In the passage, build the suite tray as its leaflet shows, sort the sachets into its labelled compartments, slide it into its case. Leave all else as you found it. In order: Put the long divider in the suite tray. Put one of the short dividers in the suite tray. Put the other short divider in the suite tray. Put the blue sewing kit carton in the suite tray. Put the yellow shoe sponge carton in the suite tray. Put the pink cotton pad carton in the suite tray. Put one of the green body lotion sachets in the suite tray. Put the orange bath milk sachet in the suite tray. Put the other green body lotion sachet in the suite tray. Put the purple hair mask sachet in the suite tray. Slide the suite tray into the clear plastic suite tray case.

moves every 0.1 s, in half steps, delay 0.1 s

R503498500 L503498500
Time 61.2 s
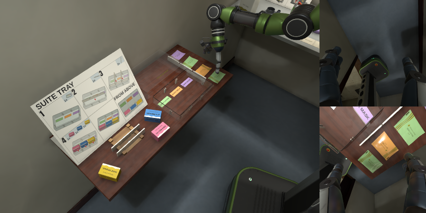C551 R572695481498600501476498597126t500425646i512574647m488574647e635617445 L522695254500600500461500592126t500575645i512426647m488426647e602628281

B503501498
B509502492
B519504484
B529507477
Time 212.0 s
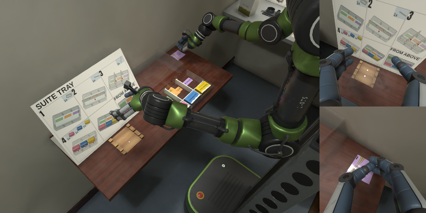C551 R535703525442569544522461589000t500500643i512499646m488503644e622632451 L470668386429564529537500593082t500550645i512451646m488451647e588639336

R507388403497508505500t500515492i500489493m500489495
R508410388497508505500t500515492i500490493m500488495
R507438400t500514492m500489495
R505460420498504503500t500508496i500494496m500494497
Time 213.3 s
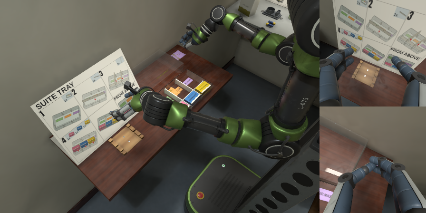C551 R536686504443569546528464589000t500497643i512502646m488506646e634638433 L470668385429564529537500593082t500550645i512451646m488451647e588639336

R501556562481522506500t500466502i500534502m500530501
R501576582471534509500t500472500i500529500m500525500
R502590592464540509500i500519499m500515499
R502594587463542511500t500494500
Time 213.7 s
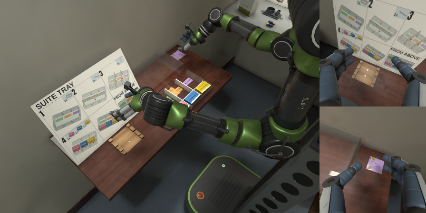C551 R536696515447572544542477588055t500463645i512535648m488535647e628636441 L470668385429564529537500593082t500550645i512451646m488451647e588639336

R503584566470534508500i500502499
R505570542479526505500
R503544519t500501500
R504522508
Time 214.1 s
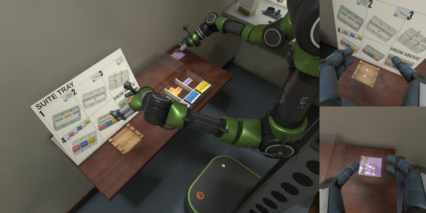C551 R536709524451576542556490582058t500462645i512537647m488536647e623632451 L470668386429564529537500593082t500550645i512451646m488451647e588639336

Rm500499500
Rt500501500i500499500
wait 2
L501500498
Re501508498 L501506498e497508500
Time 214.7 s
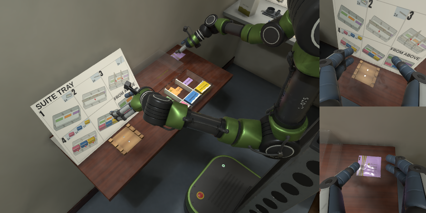C551 R536710524452577542557491582056t500463645i512536647m488536647e622632452 L471668385429564529537500593082t500550645i512451646m488451647e588639336

R501496498e503520495 L501516498e497518500
Re507536490 L501528498e497530500
Re508546489 L501536498e498540499
Re509554487 L501544498e498546499
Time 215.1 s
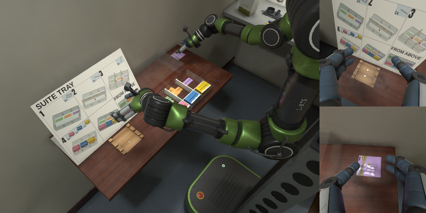C551 R536710524452577542557491582056t500463645i512536647m488536647e623636450 L470671385429564529537500593082t500550645i512451646m488451647e588642336

R501498498e508556489 L501548498e498550499
Re508556489 L501548498e498552499
Re507554490 L501546498e498550499
R501500498e505548493 L503542500e498544499
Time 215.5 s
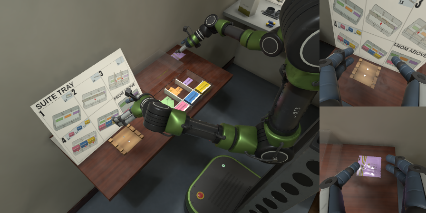C551 R536709524452577542557491582056t500463645i512536647m488536647e625645448 L470679385429564529537500593082t500550645i512451646m488451647e588650336

Re503538495 L503534500e498536499
L503524500e500526500
hold
hold
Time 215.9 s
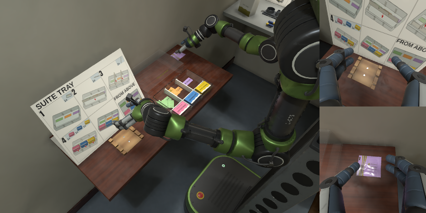C551 R536710524452577542557491582056t500463645i512536647m488536647e625650448 L471684386429564529537500593082t500550645i512451646m488451647e588655336

hold
hold
R501502498490504493500t500505500i500495500m500495500
R503506500480508483500
R503510500471512475500t500501500i500499500m500499500
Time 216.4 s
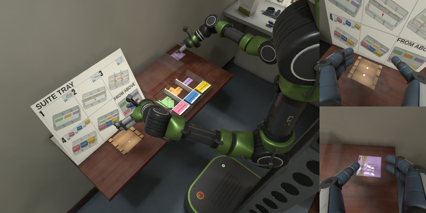C551 R536710524453578541558492581052t500465645i512534647m488534647e624650449 L471684386429564529537500593082t500550645i512451646m488451647e588655336

R504512501466514469500t500508499i500494499m500494499
R504512498464514465500t500501500i500499500m500499500
R506512499462516464500t500507499i500494499m500494499
R506512499462516464500t500498500i500501500m500501500
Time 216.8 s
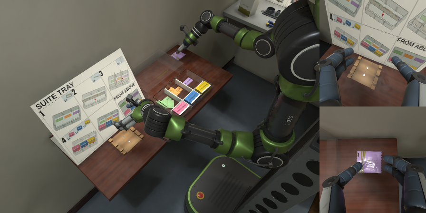C551 R537712524469591529562496578043t500470645i512530646m488530646e617645457 L471684386429564529537500593082t500550645i512451646m488451647e588655336

R506514499464516468500t500498501
R504524498472512473500t500497501
R502530497481508482500
R502526497
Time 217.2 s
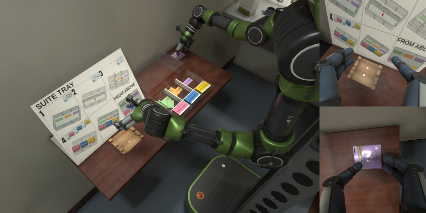C551 R538716524487598513568499573045t500468645i512531646m488530646e609637466 L471684386429564529537500593082t500550645i512451646m488451647e588655336

hold
R503504500498500499500
R503500500
hold
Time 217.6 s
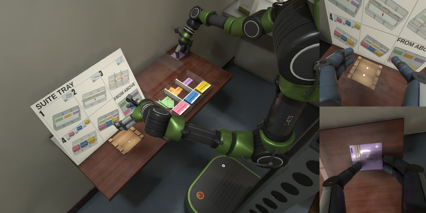C551 R538718524490599510569499573046t500468646i512531646m488531646e608635468 L471684386429564529537500593082t500550645i512451646m488451647e588655336

R501500498
Rt500504500i500496500m500497500
R501502498t500505500m500496500
R501504498t500505500i500496500
Rt500505500i500496500m500496500
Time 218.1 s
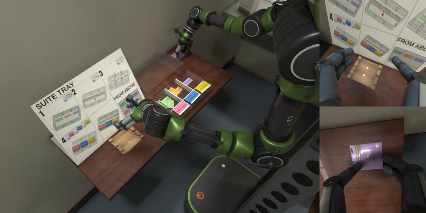C551 R538719524490599510569500573041t500470646i512528646m488529646e607634468 L471684386429564529537500593082t500550645i512451646m488451647e588655336

Rt500505500i500496500m500496500
R503506500t500505500i500496500m500496500
Rt500505500i500496501m500496501
Rt500505500i500496501m500496501
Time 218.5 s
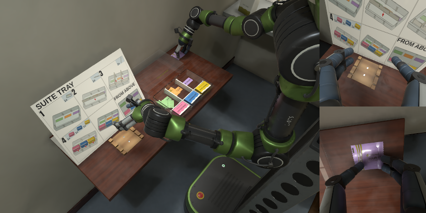C551 R538719524490599510568500573034t500474646i512524646m488525646e607634468 L471684385429564529537500593082t500550645i512451646m488451647e588655336

Rt500505500i500495500m500496500
Rt500506500i500494500m500495500
Rt500506500i500494500m500495500
R502506497501500498500t500506500i500494500
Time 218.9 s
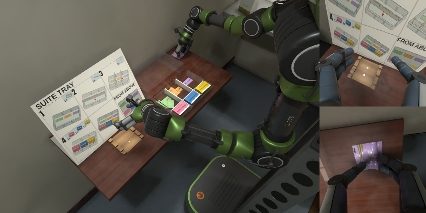C551 R538718524490599510569499573025t500479646i512519647m488523646e607634468 L471684385429564529537500593082t500550645i512451646m488451647e588655336

Rt500505500i500494500m500495500
Rt500505500i500494499 L501498498
R502506497504500498500t500505500i500494500m500495500
R502506497504502498500t500505500i500494500m500495500
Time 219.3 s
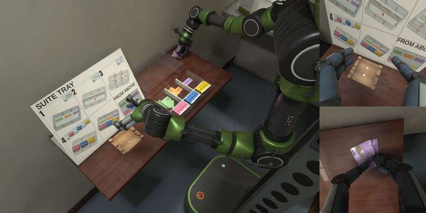C551 R538719524491599510569499573013t500485645i512512647m488519646e607634468 L471684385429564529537500593082t500550645i512451646m488451647e588655336

R502506497505502496500t500505500i500495500m500495500
Rt500505500i500494499m500495500
Rt500499500i500493499m500495500
Rm500495500
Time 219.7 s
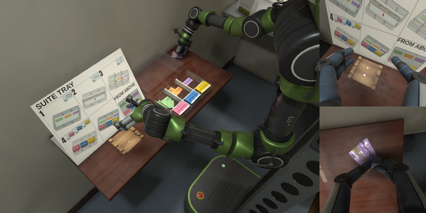C551 R538718523492599512569496572004t500489646i512508647m488513647e607635467 L471684385429564529537500593082t500550645i512451646m488451647e588655336

Ri500494500m500495500
Ri500495499m500495500
R504502498m500496500
R503486495m500495500
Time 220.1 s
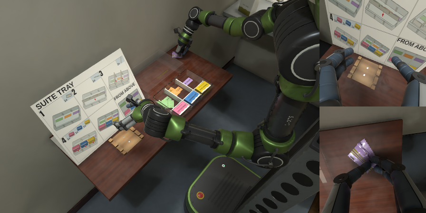C551 R538719524493599513569496572001t500488645i512503647m488508646e607635467 L471684386429564529537500593082t500550645i512451646m488451647e588655336

R503464495m500495500
R502434497m500495500
R502410497m500495500
R502398490503498502500t500511495i500492496m500492496
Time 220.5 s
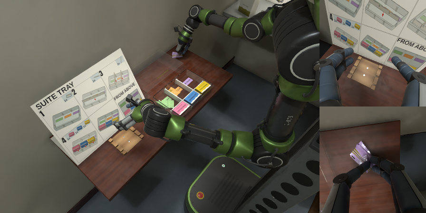C551 R538713524493599513569496572000t500486646i512501647m488504647e609638464 L470684386429564529537500593082t500550645i512451646m488451647e588655336

R503392478507494505500t500521489i500484491m500485491
R503394446515486510500t500528484i500479488m500479487
R504398417523480516500
R504416400527478517500i500485491m500479488
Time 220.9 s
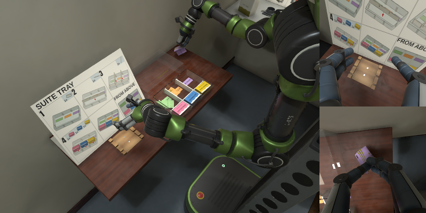C551 R538697520489598517566495575000t500490644i512494643m488503646e614644456 L471684385429564529537500593082t500550645i512451646m488451647e588655336

R507434400527478517500
R505456416521482515500
R505472437515486510500
R502486462
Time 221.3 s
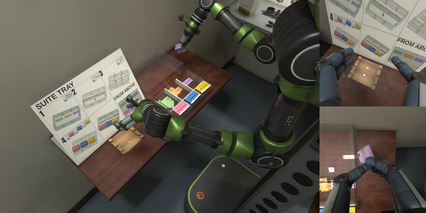C551 R538686505478593529558489580000t500490644i512493643m488503646e622651444 L471684385429564529537500593082t500550645i512451646m488451647e588655336

R501494481505496503500
hold
hold
hold
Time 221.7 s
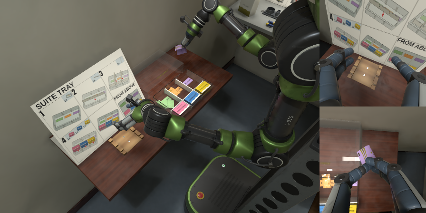C551 R538685502475592531557488582000t500494642i512494643m488505648e624651442 L470684386429564529537500593082t500550645i512451646m488451647e588655336

Rt500521488m500476486
hold
hold
hold
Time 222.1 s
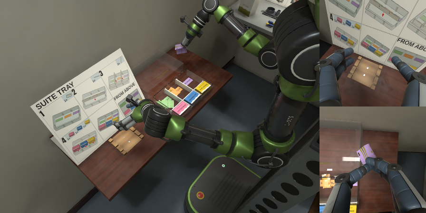C551 R538685502475592531557488582000t500494642i512494643m488506648e624651442 L471684385429564529537500593082t500550645i512451646m488451647e588655336

hold
hold
hold
hold
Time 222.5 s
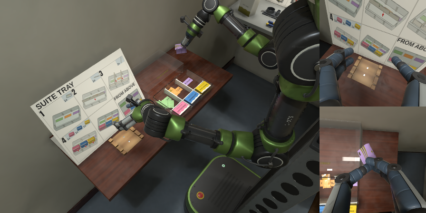C551 R538685502475592531557488582000t500494642i512494643m488506648e624651442 L471684385429564529537500593082t500550645i512451646m488451647e588655336

hold
hold
hold
hold
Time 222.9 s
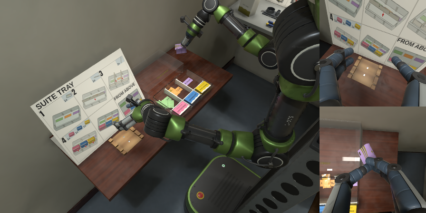C551 R538685502475592531557488582000t500494642i512494643m488506648e624651442 L471684385429564529537500593082t500550645i512451646m488451647e588655336

hold
hold
hold
hold
